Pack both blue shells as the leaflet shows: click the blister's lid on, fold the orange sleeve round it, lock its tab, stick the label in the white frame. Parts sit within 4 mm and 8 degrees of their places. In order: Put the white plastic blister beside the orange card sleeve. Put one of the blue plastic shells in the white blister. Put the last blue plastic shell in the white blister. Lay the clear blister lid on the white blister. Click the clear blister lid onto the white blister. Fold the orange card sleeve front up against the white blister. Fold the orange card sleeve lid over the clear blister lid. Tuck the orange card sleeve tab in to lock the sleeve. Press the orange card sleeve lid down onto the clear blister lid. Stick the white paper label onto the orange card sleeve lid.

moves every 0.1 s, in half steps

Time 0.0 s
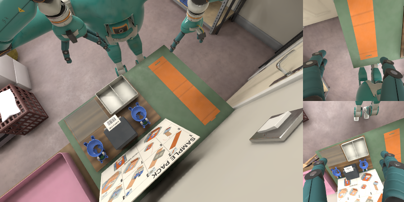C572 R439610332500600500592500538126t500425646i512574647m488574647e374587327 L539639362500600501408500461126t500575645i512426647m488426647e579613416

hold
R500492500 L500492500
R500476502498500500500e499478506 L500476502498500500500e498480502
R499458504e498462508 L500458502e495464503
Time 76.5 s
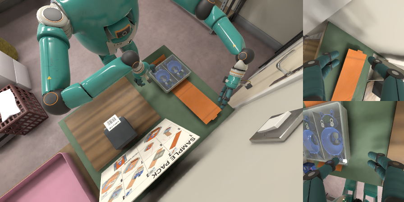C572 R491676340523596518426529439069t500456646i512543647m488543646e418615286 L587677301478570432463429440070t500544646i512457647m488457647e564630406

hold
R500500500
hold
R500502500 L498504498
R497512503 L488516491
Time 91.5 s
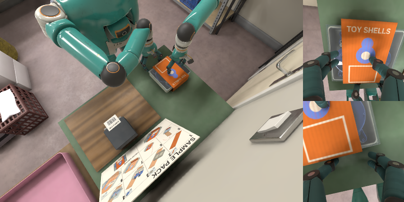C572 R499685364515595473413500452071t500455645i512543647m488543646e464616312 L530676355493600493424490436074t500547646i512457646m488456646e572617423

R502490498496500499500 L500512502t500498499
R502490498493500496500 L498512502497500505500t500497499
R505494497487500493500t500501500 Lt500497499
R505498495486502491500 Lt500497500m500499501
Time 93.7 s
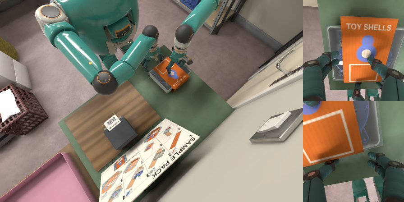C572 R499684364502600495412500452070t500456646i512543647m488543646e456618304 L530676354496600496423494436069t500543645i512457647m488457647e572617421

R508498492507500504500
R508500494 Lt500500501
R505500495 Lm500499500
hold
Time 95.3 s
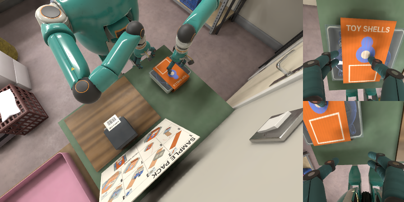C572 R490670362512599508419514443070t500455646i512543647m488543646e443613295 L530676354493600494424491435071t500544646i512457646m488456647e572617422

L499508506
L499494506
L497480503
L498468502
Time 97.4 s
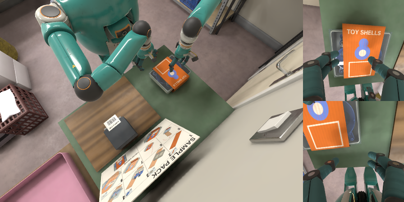C572 R493669357501600501421502439070t500456646i512543647m488543646e447609296 L532670352488599489426483435070t500544645i512457647m488457646e573615426

R518500465483488521500 L502520498
R509508479492494510500e516488510 L498520500
R502516490 L498520500
R501518494 L500520500
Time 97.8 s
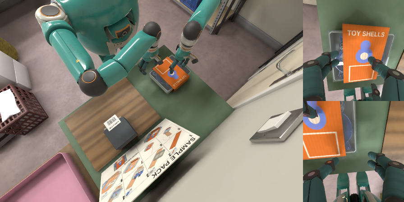C572 R495670351492599493425490434070t500456646i512543647m488543646e451607299 L532674352487599489426483435070t500544645i512457647m488457646e573617426

R502518498500500500500 L500516500
R500520500 L500508500
R500516500
hold
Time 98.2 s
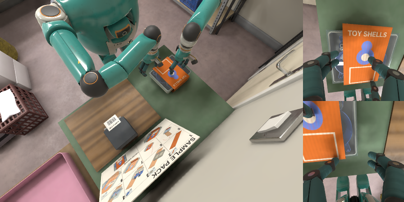C572 R495674351492599493425489434070t500456646i512543647m488543646e451609299 L533675352488599489426484435070t500544645i512457646m488457646e573618426

hold
Lm500500501
hold
hold
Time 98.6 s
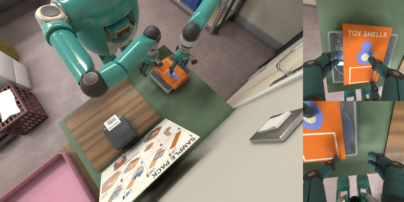C572 R495674351492599494425490434069t500456645i512543647m488543646e451609299 L532675352488599489426484435071t500544645i512457646m488457646e573618426

hold
L501506496i500501501m500501501
L504506493
L505506489e500496500
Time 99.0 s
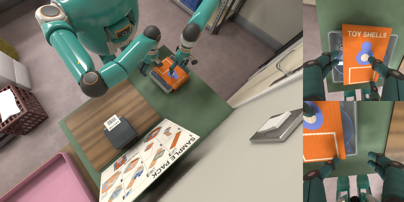C572 R495674351492600494425490434069t500456645i512543647m488543646e451609299 L533675352488599490426484435070t500544645i512457647m488457647e573618425

L504506491
L504508493
hold
L500508500
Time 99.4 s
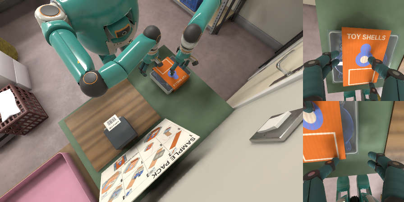C572 R495674351492599494425490435069t500456645i512543647m488543646e451609299 L533675351488599490426484435070t500544645i512458647m488457647e573617424

L499504504
Rt500499500 L499488506
R498500500500500500500 L502470511497500505500i500499499
R492484498506500491500 L515464524483500519500i500499499
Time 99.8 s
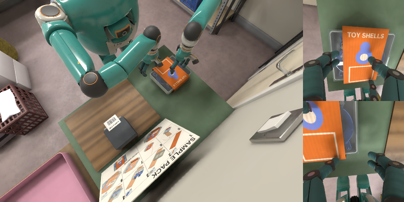C572 R495674351493600494425490434070t500456645i512543647m488543646e450609299 L533672352487598489426482435070t500544645i512458647m488458647e573615426

R484466496514500485500 L526474541472500533500m500500499
R482458496517500481500 L535484555466500540500
R486464497514500483500 L538490560466502542500
R492480498508500492500t500501500 L534494551469502536500m500499500
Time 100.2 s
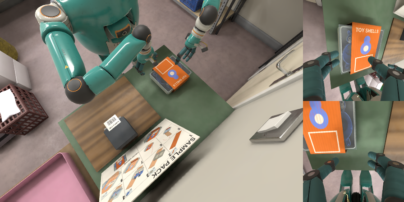C572 R492666351505600504425507434070t500455645i512543647m488543646e439607292 L539667362462586467435449443070t500544645i512457646m488458646e574613455

L527498535476500525500
L516500518487500513500
R500500500500500500500 L505500505497500505500
hold
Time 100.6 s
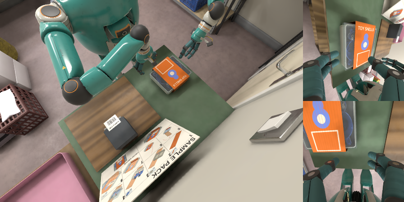C572 R492665351506600506425508434069t500456645i512543647m488543646e438607292 L543667367452576457442436450070t500544645i512457646m488457647e571611466

hold
hold
hold
B496500500
B483500500
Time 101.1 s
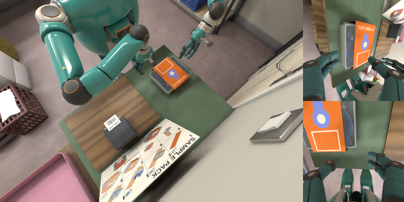C572 R492665351506600506425508434069t500456645i512543647m488543646e438607292 L543667367452577458443436449070t500544645i512457646m488457647e571611466

R498500502 B467500500
B455500500
B450499500
B453499500
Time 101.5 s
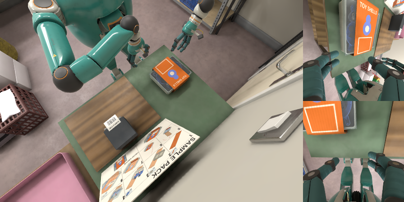C572 R480665365506600506425508434069t500456645i512543647m488543646e427607305 L531667381452577458442436450070t500544645i512457646m488457647e560611479

B465500500
B482500500
hold
hold
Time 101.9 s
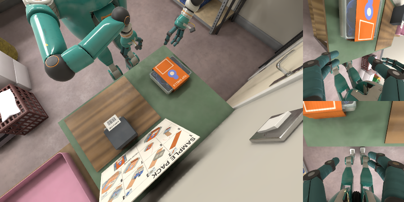C572 R473665372506600505425508434069t500456645i512543647m488543646e420607313 L524667389452577457442436450070t500544645i512457646m488457647e553611487

hold
hold
hold
hold
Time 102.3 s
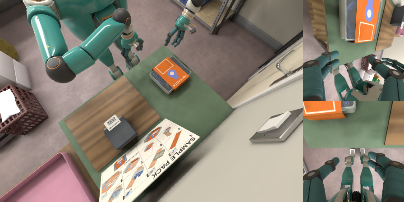C572 R474665372506600506425508434069t500456645i512543647m488543646e421607313 L525667388452577458442436449070t500544645i512457646m488457647e553611486

hold
R485494476499514496500t500505500i500495500m500495500 L514500485
R468488452498532489500t500512500i500488500m500488500 L527498469
R453484426499548485500t500512500i500488500m500488500 L542496450
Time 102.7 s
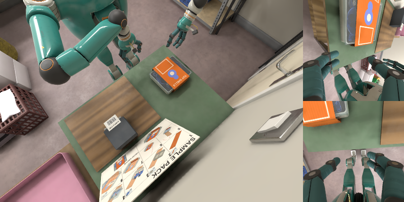C572 R471664366510599504418511443061t500461645i512538647m488539646e413606310 L528667385452577458442436449070t500544645i512457646m488457647e554613484

R445482410500558482500t500512500i500488500m500488500 L555498437
R438482402498562481500t500512500i500488500m500488500 L560498434
R438488402498562481500t500512500i500488500m500488500 L555498439
R438494402498564481500t500512500i500488500m500488500e357476507 L541498454
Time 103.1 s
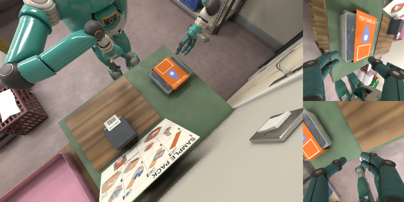C572 R458660346525597495404524484031t500476646i512524647m488524647e383603305 L540666371451577458442436450070t500544645i512457646m488457647e556620469

R438500402498564481500t500502500i500499500m500499500e368470521 L527500469
R438502404498562481500t500506498i500495499m500495499 L514500485
R438500402498564481500t500502500i500498500m500498500 L505498495
R439502400498564481500t500507498i500494499m500495499 L500502502500500500500
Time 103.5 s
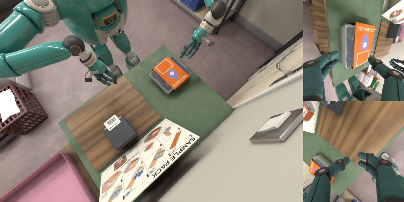C572 R445660324533592480412537530017t500483645i512518646m488518646e356597311 L544666367452577458442436449070t500544645i512457646m488457647e556621464

R442502401497562479500t500510496i500492497m500492497
R456508404497562479500t500499500i500499500m500500501 L500500500
R474514406493558478500t500502500i500497500m500497500
R499524414479534473500t500496503i500501502m500501502
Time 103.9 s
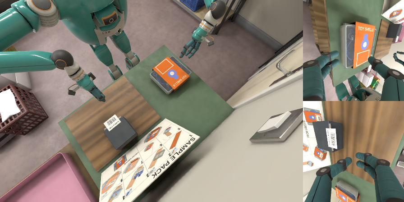C572 R436662302534586462441551563010t500487644i512514646m488514646e344594318 L544666367452577458442436450070t500544645i512457646m488457647e556621465

R519532424464512467500t500501500i500499500m500498499
R527532443464502469500t500498502i500501501m500501501
R528528459470498477500t500498501
R521516478483498486500t500498501m500501501
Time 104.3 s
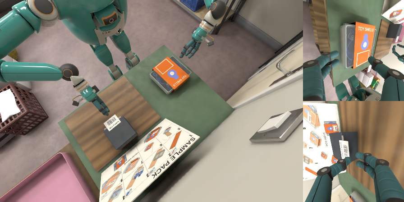C572 R441668288548566442458575551011t500486645i512514647m488514647e344601317 L544666367452577458442436450070t500544645i512457646m488457647e556621465

R510508494493500494500
hold
R500500500
hold
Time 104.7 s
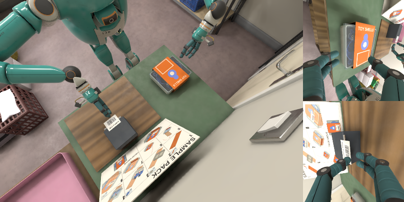C572 R442669287550563440460578549012t500485646i512514647m488514647e344603316 L544666367452577458442436450070t500544645i512457646m488457647e556621465

R502500498498500498500
R503502497495500497500
R503504497493500496500e494520501
R514504501495496495500e498538502
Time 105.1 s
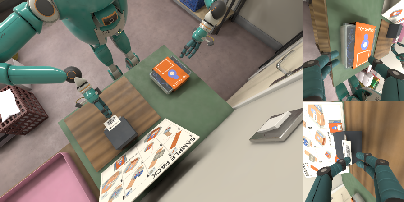C572 R443669287551560439461580546012t500485646i512514647m488514647e344606316 L544666367452577458442436450070t500544645i512457646m488457647e556621465

R523506507495494495500e490570506
R512502501493498494500e479598520
R495502493493502494500e469616536
R507498495494498492500e483644549
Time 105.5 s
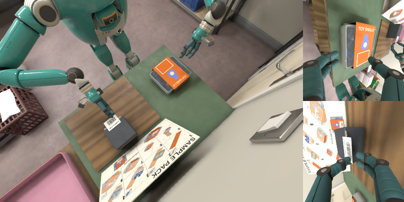C572 R446670287555555437464583542012t500485646i512514647m488514647e340625320 L544666367452577458442436450070t500544645i512457646m488457647e556621465

R513496497494498492500e500668566
R491502486493506496500e510664584
R484506478e513604562
R499504475498504500500e518542520
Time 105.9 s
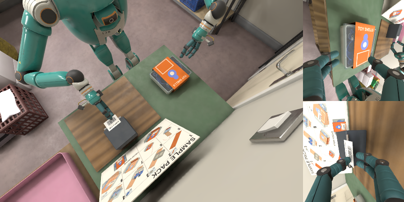C572 R445670284555552435467586540012t500485646i512514647m488514647e341655334 L544666367452577458442436450070t500544645i512457646m488457647e556621465

R515500479
R519500482
R511498488
hold
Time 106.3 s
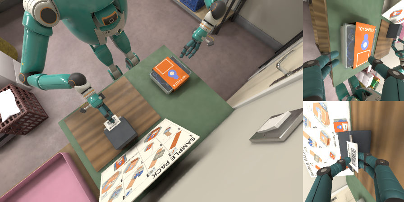C572 R448670280555552434467586540012t500485646i512514647m488514647e344656333 L544666367452577458442436450070t500544645i512457646m488457647e556621465

R500498500
R500496500
R500494500
R500492500
R500492500
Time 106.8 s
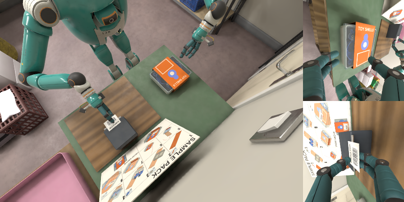C572 R448669280555552434467586540012t500485646i512514647m488514647e344656332 L544666367452577458442436450070t500544645i512457646m488457647e556621465

R500494500
R500496500
hold
Ri500499499
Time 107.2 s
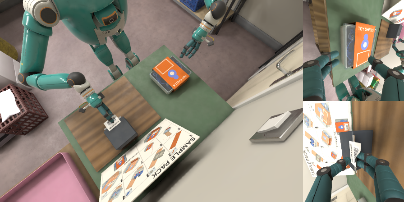C572 R448668280555552434467586540013t500485646i512515647m488515647e345655332 L544666367452577458442436450070t500544645i512457646m488457647e556621465

R500498500m500499499
Ri500498499
R500498500i500498499m500498499
hold
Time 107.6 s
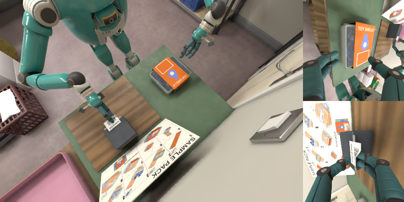C572 R448668280555552434467586540013t500485646i512515647m488515647e345655332 L544666367452577458442436450070t500544645i512457646m488457647e556621465

hold
Ri500497499m500497499
hold
hold
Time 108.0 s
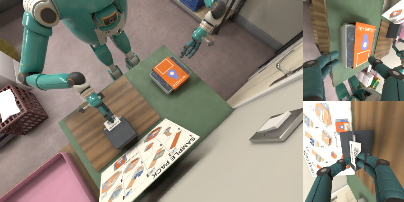C572 R448668280555552434467586540013t500485646i512515647m488515647e345655332 L544666367452577458442436450070t500544645i512457646m488457647e556621465

hold
Ri500496498m500497499
hold
Ri500496499m500496499
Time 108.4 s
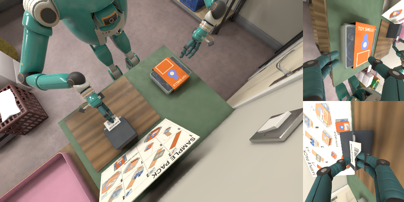C572 R448668280555552434467586540013t500485646i512515646m488515647e345655332 L544666367452577458442436450070t500544645i512457646m488457647e556621465

R500500500i500496499
hold
R500502500
hold
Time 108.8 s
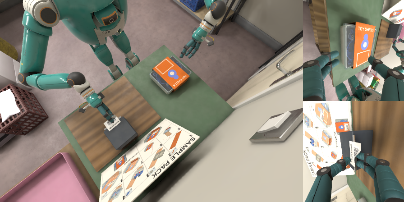C572 R448668280555552434467586540012t500485646i512514646m488514646e344655332 L544666367452577458442436450070t500544645i512457646m488457647e556621465

hold
Rm500498500
hold
R502500500m500499500
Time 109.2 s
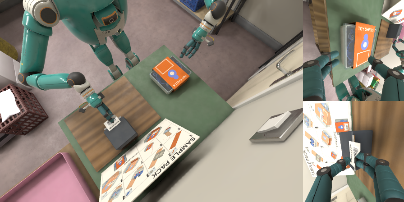C572 R448668280555552434467586540011t500485646i512513646m488513646e344655332 L544666367452577458442436450070t500544645i512457646m488457647e556621465

hold
hold
R500500500i500501501
Ri500502501m500501500
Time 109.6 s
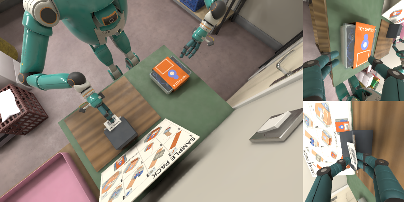C572 R448668280555551434467586540010t500485646i512511646m488512646e345656332 L544666367452577458442436450070t500544645i512457646m488457647e556621465

R500498500
R500498500i500502500
R500498500m500501500
R500498500i500501500m500501500
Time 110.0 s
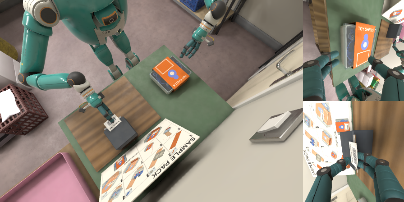C572 R448668280555552434467586540011t500485646i512514646m488513646e345655332 L544666367452577458442436450070t500544645i512457646m488457647e556621465

R500498500
R500498500m500501500
hold
hold
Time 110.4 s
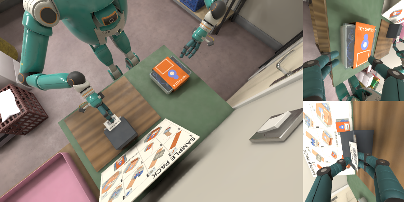C572 R448667280555551434467586540012t500485646i512514646m488514646e345655332 L544666367452577458442436450070t500544645i512457646m488457647e556621465

hold
hold
R500502500
hold
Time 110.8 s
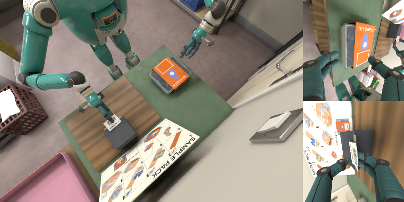C572 R448667280555551434467586539012t500485646i512514646m488514646e345655332 L544666367452577458442436450070t500544645i512457646m488457647e556621465

R500504500
hold
Rm500500501
hold
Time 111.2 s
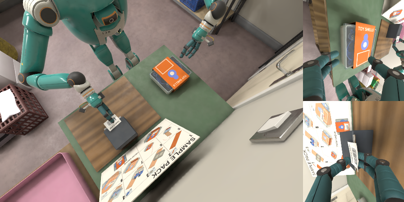C572 R448668280555551434467586540012t500485646i512514646m488514647e345655332 L544666367452577458442436450070t500544645i512457646m488457647e556621465

hold
hold
hold
Rt500510498i500497500m500496499
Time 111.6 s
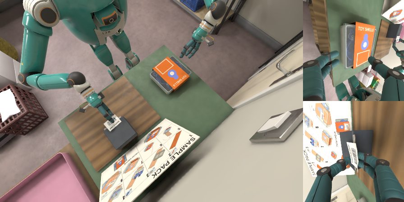C572 R448668280555552434467586540012t500485646i512514646m488514647e345655332 L544666367452577458442436450070t500544645i512457646m488457647e556621465

Rm500493498
Rm500491497
Rm500492498
Rm500496499
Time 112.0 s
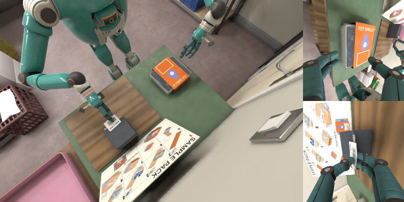C572 R448668280555552434467586540000t500494644i512511646m488507645e345655332 L544666367452577458442436450070t500544645i512457646m488457647e556621465

Rm500501501
Rt500501500m500507502
Rm500509503
Rm500509502
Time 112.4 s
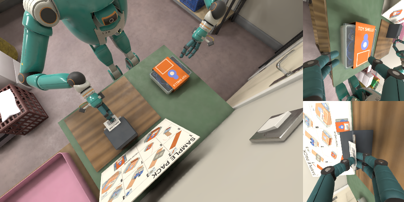C572 R448668280555551434467586540000t500495644i512511646m488511647e345655332 L544666367452577458442436450070t500544645i512457646m488457647e556621465

Rm500508501
Rm500504500
Rm500499499
Rm500493497
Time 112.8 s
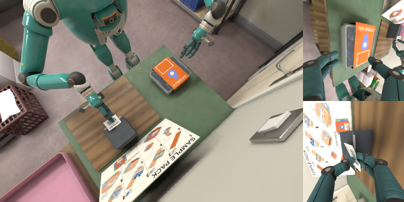C572 R448668280555551434467586540002t500495644i512511646m488517648e345655332 L544666367452577458442436450070t500544645i512457646m488457647e556621465

Rm500491497
Rm500491498
hold
Rt500499500m500497501
